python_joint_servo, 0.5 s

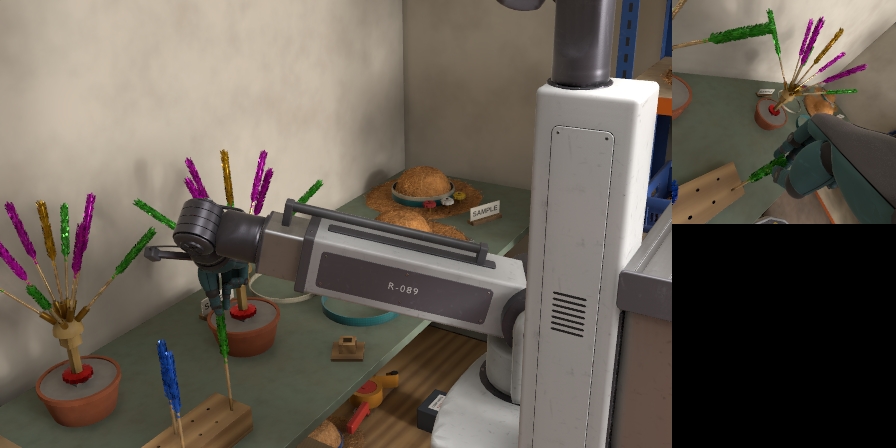R joints -28 104 43 -38 -100 80, 567 149 1033, 0 0 -100, 50 -87 0, 5, tips 15 38 122, 24 61 123, 6 56 122, -8 29 68, -17 30 60. Torso joints 607. Base. Camera -310 1002 1696, 54 -75 -40, -82 -57 -5
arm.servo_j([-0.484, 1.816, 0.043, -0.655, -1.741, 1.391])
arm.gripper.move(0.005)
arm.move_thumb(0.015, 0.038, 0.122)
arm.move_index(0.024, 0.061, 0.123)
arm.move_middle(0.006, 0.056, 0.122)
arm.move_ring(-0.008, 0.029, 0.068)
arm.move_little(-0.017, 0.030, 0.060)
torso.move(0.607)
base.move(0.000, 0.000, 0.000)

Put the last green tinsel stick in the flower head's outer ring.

arm.servo_j([-0.485, 1.877, 0.051, -0.663, -1.786, 1.347])
arm.gripper.move(0.000)
arm.move_thumb(0.016, 0.048, 0.119)
arm.move_index(0.023, 0.055, 0.122)
arm.move_middle(0.006, 0.053, 0.121)
arm.move_ring(-0.008, 0.029, 0.063)
arm.move_little(-0.016, 0.031, 0.058)
